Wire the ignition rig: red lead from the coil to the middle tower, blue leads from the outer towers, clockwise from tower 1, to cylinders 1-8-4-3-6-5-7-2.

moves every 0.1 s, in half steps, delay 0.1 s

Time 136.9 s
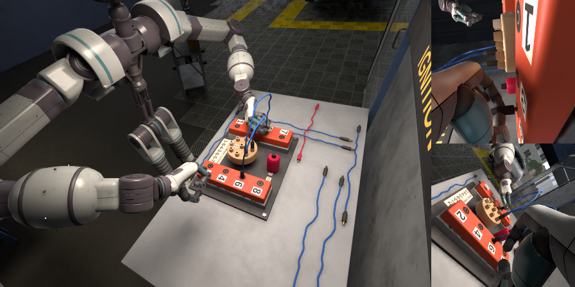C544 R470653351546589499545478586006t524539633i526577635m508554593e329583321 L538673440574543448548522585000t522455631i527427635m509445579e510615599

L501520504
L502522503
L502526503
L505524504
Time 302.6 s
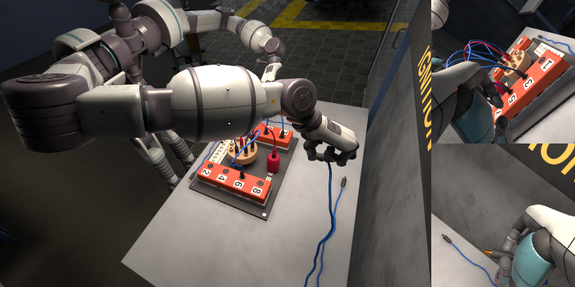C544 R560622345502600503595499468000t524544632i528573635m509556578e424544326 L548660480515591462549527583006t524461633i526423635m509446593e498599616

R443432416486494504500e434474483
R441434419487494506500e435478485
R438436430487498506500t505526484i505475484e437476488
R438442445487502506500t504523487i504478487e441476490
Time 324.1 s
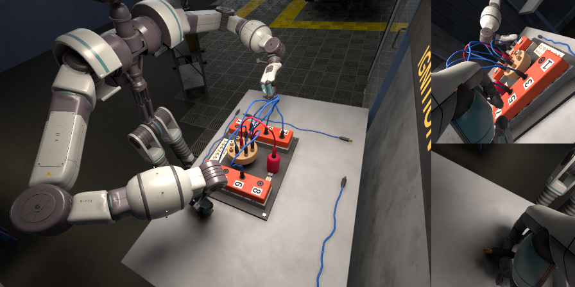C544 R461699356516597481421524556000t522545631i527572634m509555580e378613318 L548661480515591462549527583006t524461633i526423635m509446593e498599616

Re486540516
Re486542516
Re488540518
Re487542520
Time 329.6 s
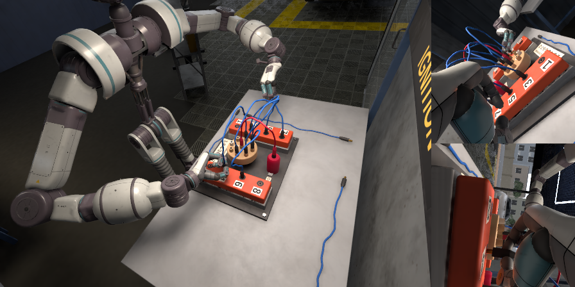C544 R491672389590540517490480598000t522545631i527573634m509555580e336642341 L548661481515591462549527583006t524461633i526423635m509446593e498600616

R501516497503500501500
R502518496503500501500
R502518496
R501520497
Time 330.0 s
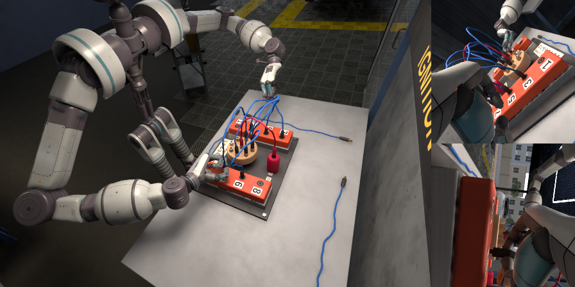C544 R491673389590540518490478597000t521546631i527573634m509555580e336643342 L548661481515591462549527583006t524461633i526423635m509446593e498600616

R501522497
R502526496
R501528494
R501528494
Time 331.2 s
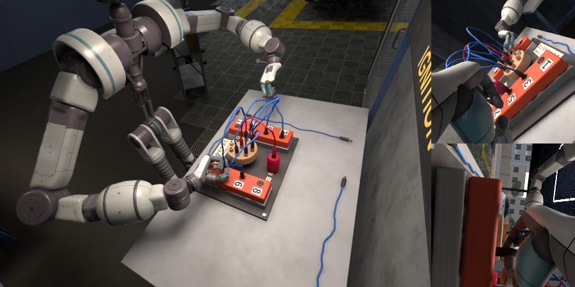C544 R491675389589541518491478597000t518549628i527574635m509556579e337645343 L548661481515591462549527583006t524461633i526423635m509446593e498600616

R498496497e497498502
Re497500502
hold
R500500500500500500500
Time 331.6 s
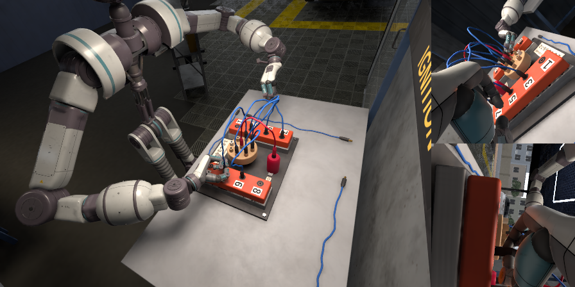C544 R491675389590540518491478597000t520549629i527573636m509556578e337644343 L548660481516591462549527583006t524461633i526423635m509446593e498599616

hold
R497500499
hold
R500500500500500500500
hold
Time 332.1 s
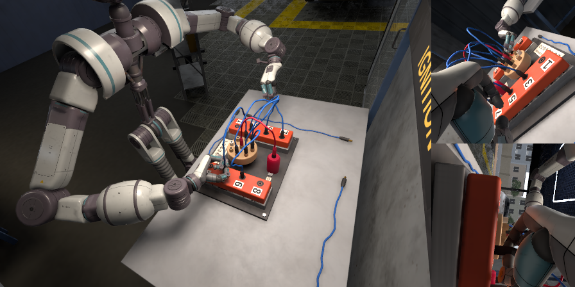C544 R492675389590540517491478597000t521549628i527573636m509556578e337644343 L548661480515591462549527583006t524461633i526423635m509446593e498599616

hold
hold
Rt507523488i506474481m500500501
Rt507524486
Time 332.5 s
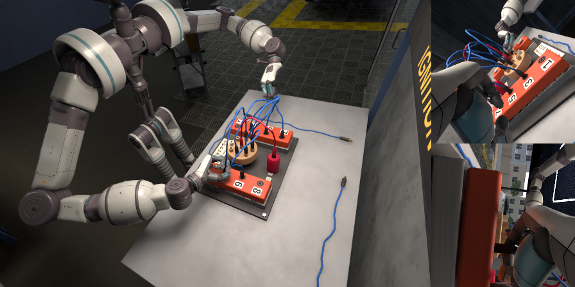C544 R493675389590539517491478597000t522552629i528567634m509556577e338645343 L548661481515591462548527583006t524461633i526423635m509446593e498599616

hold
R487502499t507523486i506476482m500500502
R484502498t505512492i503485489m500498504
R483502496501498502500t503496500i500501497m500500507
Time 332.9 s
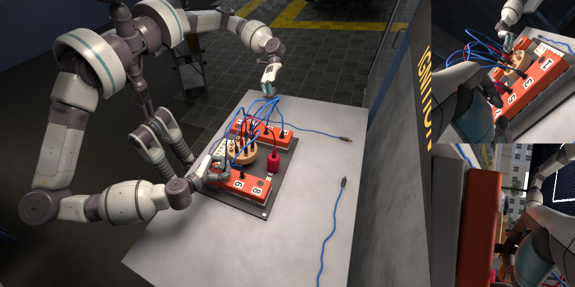C544 R493675389590539517491478597000t521554631i528567635m509556577e338645343 L548661481515591462549527583006t524461633i526423635m509446593e498600616

Rt503486503i499510500m500499511
Rt503484503i498511499m500500511
Rt502486502i499507497m500500510
Rt500495500m499501512
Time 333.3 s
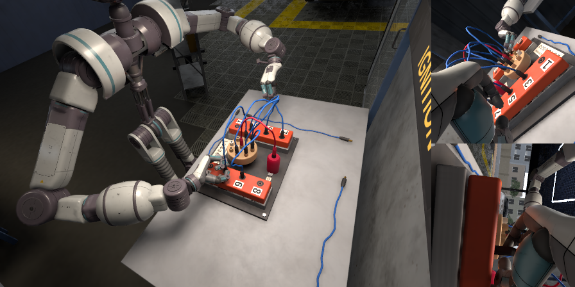C544 R491675388590540518491478597006t524540633i526580637m509554587e336645343 L548661480515591462549527583006t524461633i526423635m509446593e498600615

Rt499500500m499501510
Rt499502500i500498499
Rm500502506
R501502502i500496499
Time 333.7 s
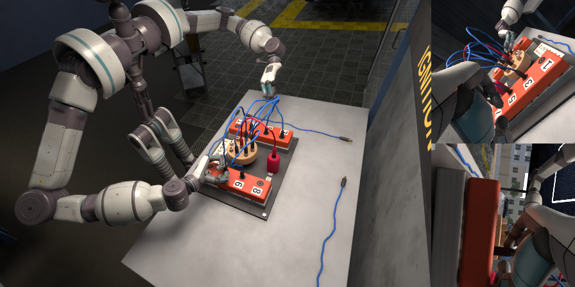C544 R490675388590540518490478597009t524538633i526582635m508553595e336644343 L548661480515591462549526583006t524461633i526423635m509446593e498600615

R493498500i500495499m500502504
R483492499
R475482497499500503500i501495498m500502500
R472472501500500507500i500496499m500501497
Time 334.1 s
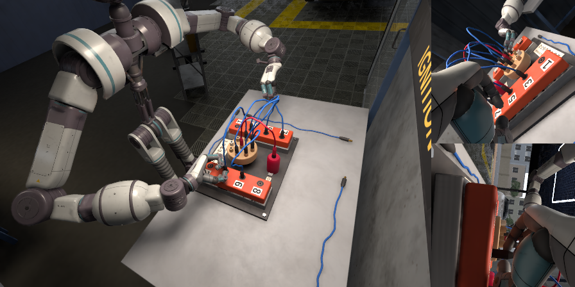C544 R488673388590540518490478597008t524538634i526578635m508555598e334643343 L548661481515591462549527583006t524461633i526423635m509446593e498600616

R478458510504500517500i500499500m500500496e495440460
R489446519505500526500i500501501e513428446
R497434525505498530500m500499498e530426443
R501432531507498533500m500499498e540434448
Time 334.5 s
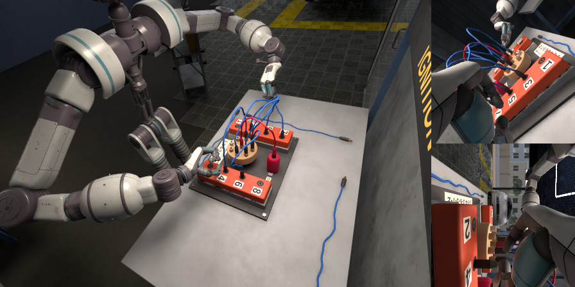C544 R484664391584552518494475597007t524539633i527576635m508555595e333631335 L548660480516591462549526583006t524461633i526423635m509446593e498600616

R499430532508498535500
R499430532508498535500
R501428531509496532500
R501430531510496534500
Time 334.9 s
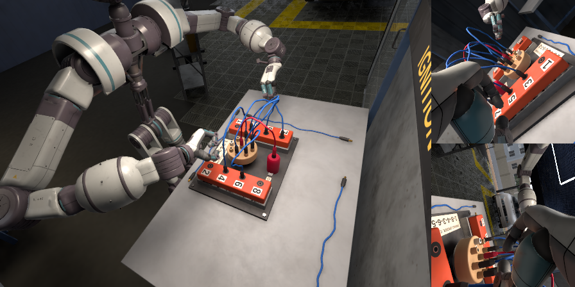C544 R483648398567571523501468595007t524539633i527577635m508555593e344618325 L548661481515591462549526583006t524461633i526423635m509446593e498600615

R501432531512496533500
R504432531512496533500
R502432529512494533500
R502432529512494533500
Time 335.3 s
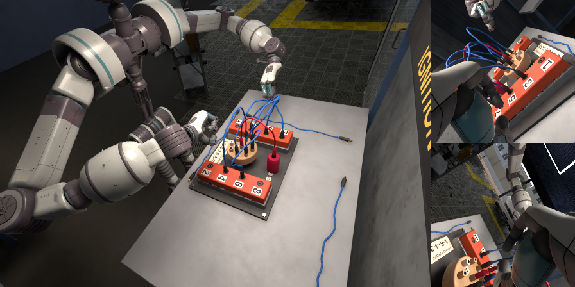C544 R483636404550581529507463593007t524539633i527577635m508555593e354618322 L548661481515591462549526583006t524461633i526423635m509446593e498600615

R502432529513494532500e572494489
R502434529512494530500
R502432529512492530500
R504436528512492530500
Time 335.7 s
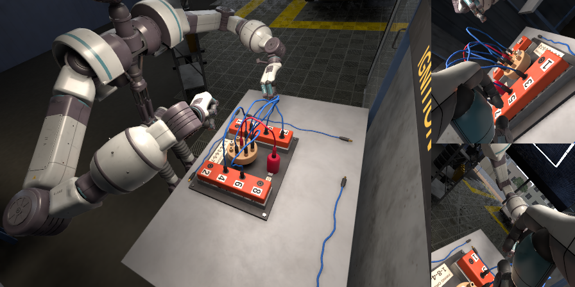C544 R482622410530588538512457589007t524539633i527577635m508555593e369617320 L548661480515591462549526583006t524461633i526423635m509446593e498600615

R509440525514494529500
R514448522514496529500
R521456517511498528500
R529464512510500527500
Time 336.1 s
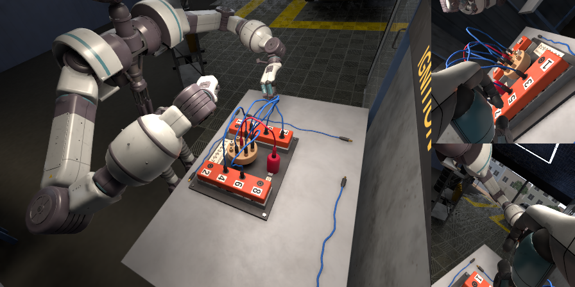C544 R483610416509588547518452586007t524539633i527577635m508555593e384616320 L548661481515591462549526583006t524461633i526423635m509446593e498600615

R538474507509504525500
R544484502506506524500e554492506
R553494497505508523500e551492505
R561500491505510523500e549494509
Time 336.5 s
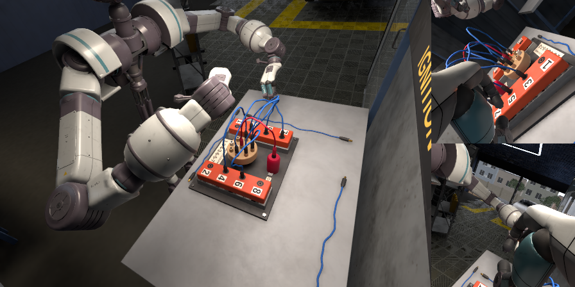C544 R491605417494585552530452582007t524539633i527577635m508555593e396615321 L548661481515591462549526583006t524461633i526423635m509446593e498600615

R568510487505512523500e545500511
R573514484505514523500e544500512
R575520483505516523500e541502512
R575518483506516520500
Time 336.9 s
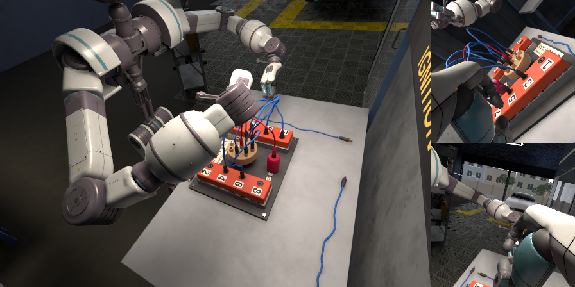C544 R505607415484581557545455577007t524539633i527577635m508555593e407615324 L548661481515591462549526583006t524461633i526423635m509446593e498600615

R573516481506518520500
R573516481509518521500
R573518481509518521500
R573520481510516520500e537502517
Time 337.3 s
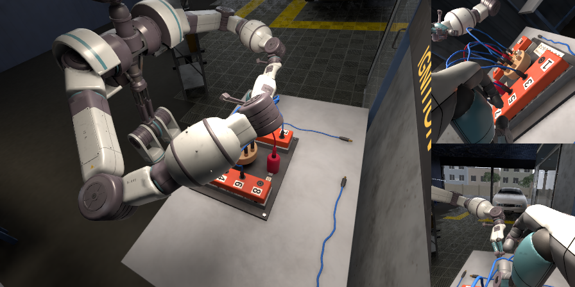C544 R520610411479574564560459568007t524539633i527577635m508555593e416616327 L548661481515591462549526583006t524461633i526423635m509446593e498600616

R573518481513518520500
R572518482513518520500
R572518482515518519500
R572518482514518517500
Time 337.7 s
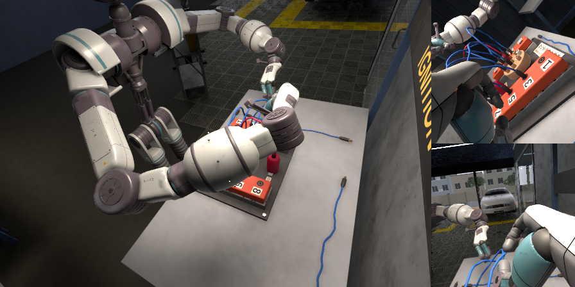C544 R535614407476564573574463557007t524539633i527577635m508555593e424617331 L548661481515591462549526583006t524461633i526423635m509446593e498600615

R571518480515520516500e529508519
R571518480515520516500e529508519
R571520480517520515500e529512522
R569522481517520515500e528516525
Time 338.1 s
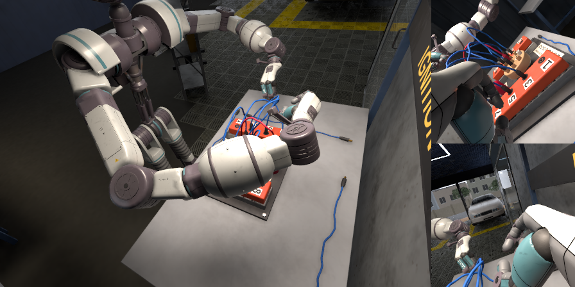C544 R550617404479552582585468542007t524539633i527577635m508555593e431619336 L548661481515591462549526583006t524461633i526423635m509446593e498600615

R567526478516522514500e521516522
R562530479512524511500e514514517
R557538477507526507500e506514513
R550542475502528506500
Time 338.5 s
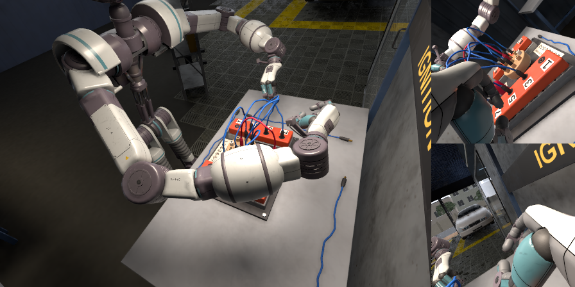C544 R564622400487542590593473526007t524539633i527577635m508555593e436622341 L548661481515591462549526583006t524461633i526423635m509446593e498600616

R545550473497528507500
R541558471492530505500
R538564471485532507500
R534568468481532508500e481490481
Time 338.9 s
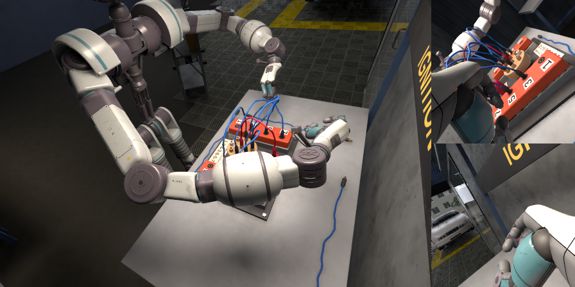C544 R575635393505545589598479505007t524539633i527577635m508555593e435624342 L548661481515591462549526583006t524461633i526423635m509446593e498600616

R531574468477532508500
R528578465474532507500
R527578468473532510500
R529576467474532512500e503454479
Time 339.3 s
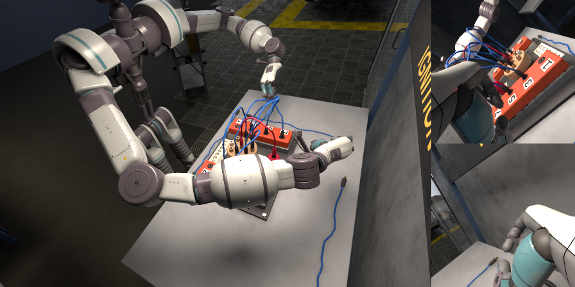C544 R582649387518558580598484489007t524539633i527577635m508555593e434622339 L548661481515591462549526583006t524461633i526423635m509446593e498600616

R531576468474532512500
R531580468475532514500
R533580469475530516500
R531576468475530516500
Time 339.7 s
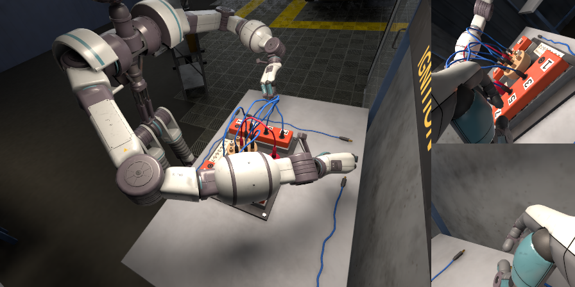C544 R588666379527572564595491470007t524539633i527577635m508555593e437613337 L548661481515591462549526583006t524461633i526423635m509446593e498600616

R533576467478530517500
R531578468479528519500
R529578472480524518500
R525574476483520514500e543516544
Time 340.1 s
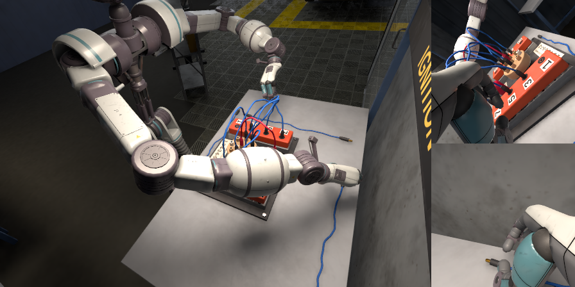C544 R595682372528583548588497452007t524539633i527577635m508555593e447606341 L548661481515591462549526583006t524461633i526423635m509446593e498600615

R518566484488516510500e535518539
R512548490493510507500
R504528495
hold
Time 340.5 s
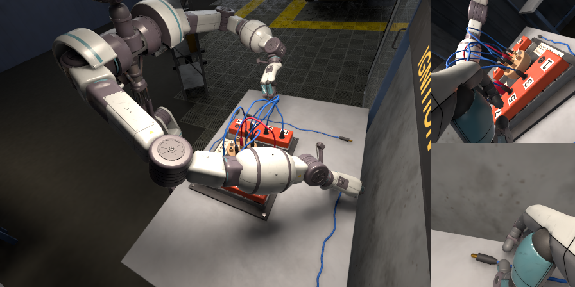C544 R599694368526588540583500445007t524539633i527577635m508555593e454610349 L548661481515591462549526583006t524461633i526423635m509446593e498600615

hold
hold
hold
R501502502
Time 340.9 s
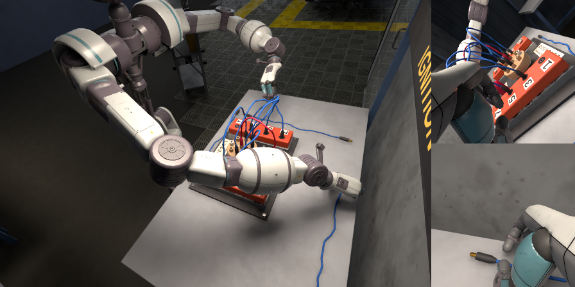C544 R598694368527588539583500444007t524539633i527577635m508555593e454610350 L548661481515591462549526583006t524461633i526423635m509446593e498600615

R501502502
hold
R498502501
hold
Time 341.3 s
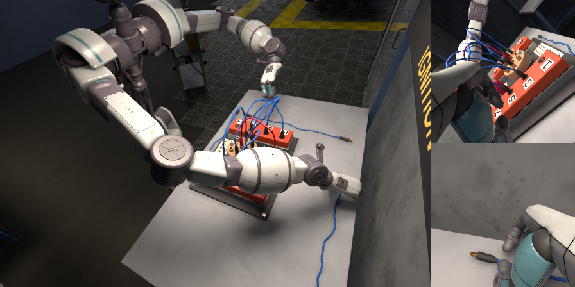C544 R599695369527588539583500444007t524539633i527577635m508555593e454610350 L548661481515591462549527583006t524461633i526423635m509446593e498600616

hold
R509504511
R520510523
R523516532500498500500
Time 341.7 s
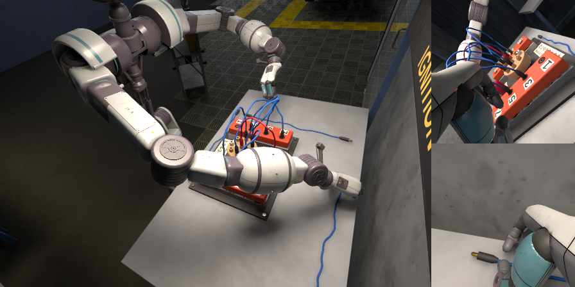C544 R599695370527588539583500444007t524539633i527577635m508555593e455611350 L548661480515591462549526583006t524461633i526423635m509446593e498600616

R521520529500498500500
R515520519
R508522509
R503518501
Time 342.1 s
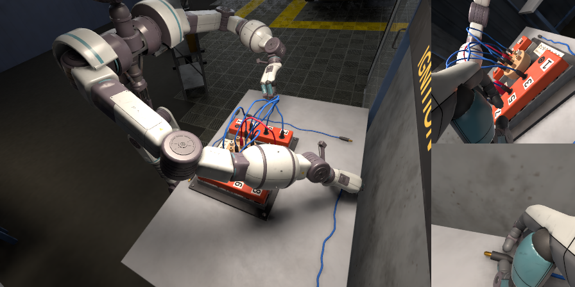C544 R603700375526588540584500445007t524539633i527577635m508555593e459614357 L548661481515591462549527583006t524461633i526423635m509446593e498600616

R501516502
hold
R500508500
hold
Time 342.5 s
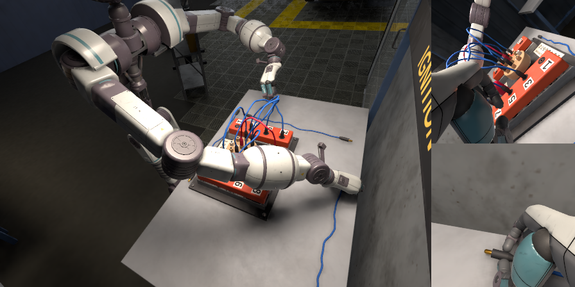C544 R603701375526588540584500445006t525539633i527577635m508555593e460615359 L548661481515591462549526583006t524461633i526423635m509446593e498600615

hold
Rt500501501i500499501
Rt499504501i500496501
Ri500495500
Rt499504500i500495500
Rt500504498i501495497
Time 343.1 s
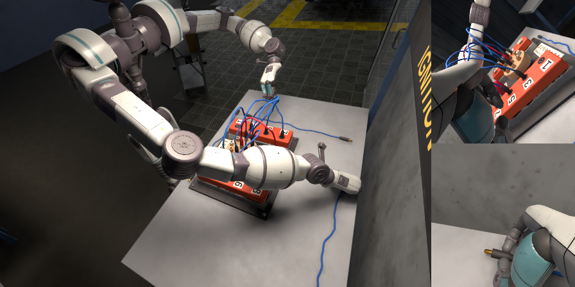C544 R603701375526588540584500445003t525541633i527575636m508555593e460615359 L548661481515591462549526583006t524461633i526423635m509446593e498600615

Rt501515492i503485491m500500497
Rt503525485i505476483m500499496
Rt504527484i506474482
Rt504528484i506474483m500500496
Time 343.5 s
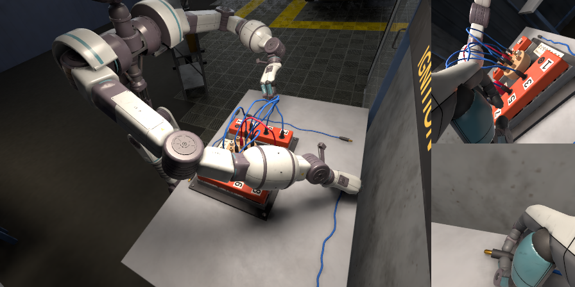C544 R604702375526588540584500445000t525543631i527572634m508554590e460615359 L548661481515591462549526583006t524461633i526423635m509446593e498600616

Rm500500496
Rm500500496
Rm500500496
hold
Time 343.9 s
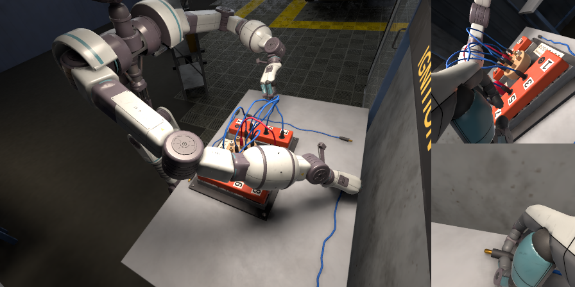C544 R604701375526588540584500445000t525544632i527572634m508554586e460615359 L548661481515591462549526583006t524461633i526423635m509446593e498600616

R500502500m500500496
R499490498500498500500e499486491
R498470497498498501500m500501497
R492440488493496504500t503525486i505476485m500501497
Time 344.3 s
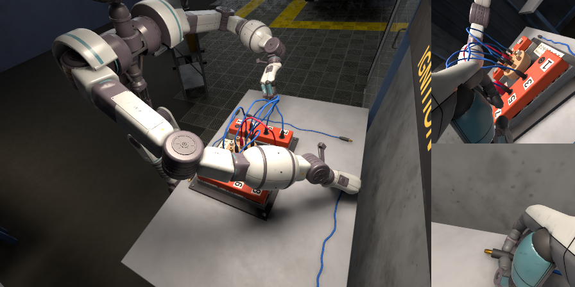C544 R603701376526588540584500446000t525544632i527572634m508554581e460615358 L548661481515591462549526583006t524461633i526423635m509446593e498600616

R485418481487492509500t503521488i505479487
R475404473477488512500t502519490i504481489m500501498e492420458
R468396466472486516500t503522487i505478487e493408459
R465394461470486517500t503525485i505476485e489406462
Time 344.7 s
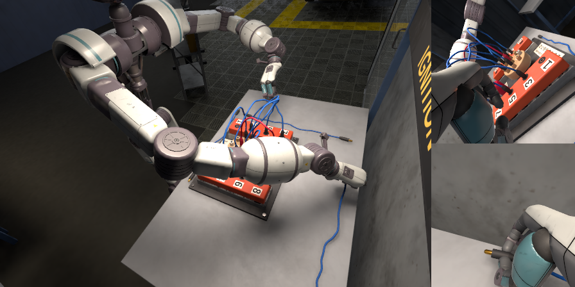C544 R600686371520593532586499450000t525544632i527572634m508555578e458603351 L548661480515591462549527583006t524461633i526423635m509446593e498599616

R463398457471486519500t504527483i506474482e487412468
R459406455470484517500e485418469
R460404452470484517500m500500501
R455408448471484514500i506474483
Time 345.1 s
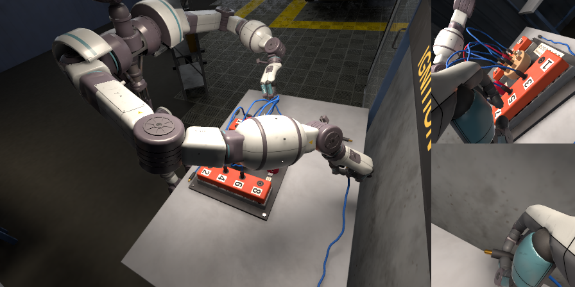C544 R592665362507599513591499459000t524544632i527572634m508556578e455585343 L548661481515591462549527583006t524461633i526423635m509446593e498600615

R451412446473484513500
R447416441473486513500e464432471
R448420438473486510500e461432473
R445424438473486510500e454438470
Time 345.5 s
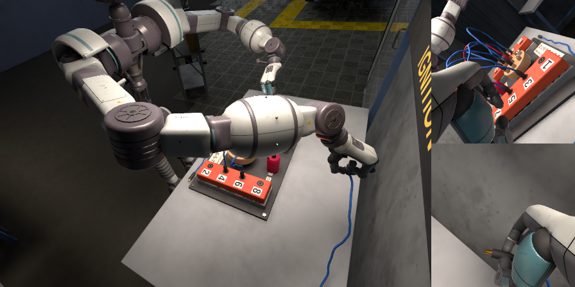C544 R582646350499600493595499469000t524544632i527572634m508556579e448571336 L548661481515591462549527583006t524461633i526423635m509446593e498600616

R440430434475486509500e449448469
R438436430475486509500e443454468
R438434426476486506500e436456468
R434440424477486505500e432462468
